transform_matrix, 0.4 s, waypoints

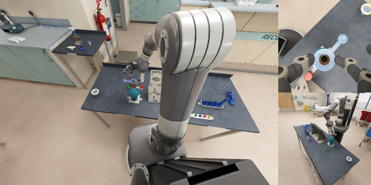R 473 83 267, -15 46 -88, 94 34 2, 39, tips 0 -33 175, 30 95 176, 0 30 177, -30 95 176. Base. Camera 10 142 781, 55 -12 -82, -21 -98 0
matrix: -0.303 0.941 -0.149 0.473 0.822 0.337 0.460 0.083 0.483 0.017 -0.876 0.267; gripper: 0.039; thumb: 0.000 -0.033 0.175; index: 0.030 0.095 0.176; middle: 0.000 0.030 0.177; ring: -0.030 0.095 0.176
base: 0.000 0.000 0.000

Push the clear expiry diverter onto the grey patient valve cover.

matrix: -0.297 0.944 -0.147 0.473 0.831 0.331 0.448 0.083 0.471 0.010 -0.882 0.240; gripper: 0.025; thumb: 0.000 0.001 0.161; middle: 0.000 -0.021 0.150
